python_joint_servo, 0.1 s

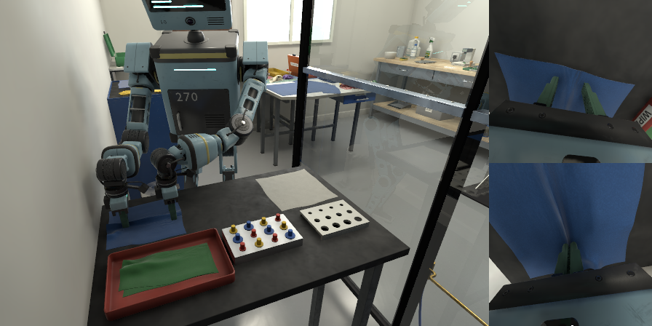R joints 52 0 -10 64 6 -102 77, 558 -200 13, 0 0 -100, 93 37 0, 2. L joints 69 -8 -67 53 46 -89 -13, 495 -54 13, -1 1 -100, 92 39 0, 46. Torso joints 490. Base. Camera 1325 240 629, -89 -3 -45, -3 100 -2
right.servo_j([0.908, -0.005, -0.170, 1.120, 0.100, -1.775, 1.348])
right.gripper.move(0.002)
left.servo_j([1.202, -0.138, -1.174, 0.917, 0.810, -1.546, -0.227])
left.gripper.move(0.046)
torso.move(0.490)
base.move(0.000, 0.000, 0.000)

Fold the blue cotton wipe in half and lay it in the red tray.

right.servo_j([0.908, -0.005, -0.171, 1.113, 0.099, -1.769, 1.347])
right.gripper.move(0.003)
left.servo_j([1.200, -0.141, -1.173, 0.906, 0.815, -1.538, -0.241])
left.gripper.move(0.041)
